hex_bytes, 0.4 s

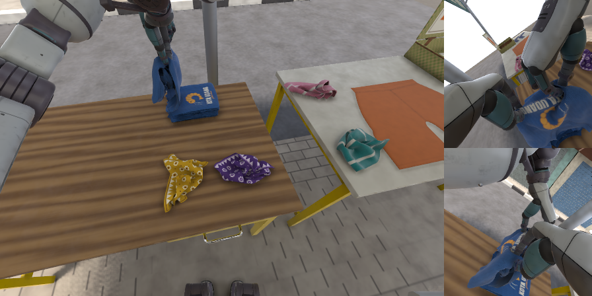R -196 319 583, -2 100 -1, -22 1 98, 0, tips 20 51 151, 31 72 154, 5 72 154. L -226 320 707, 0 100 1, -98 0 -21, 0, tips 25 -50 152, 28 -72 155, 6 -67 153. Base. Head 0 56. Camera 1406, 0 83 56, 100 0 0

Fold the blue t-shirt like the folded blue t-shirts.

9567F66857FD7DA7F9FFF80080080080080080080080080080A9386A1800800800FFF800800800800800800800800800800800800800800
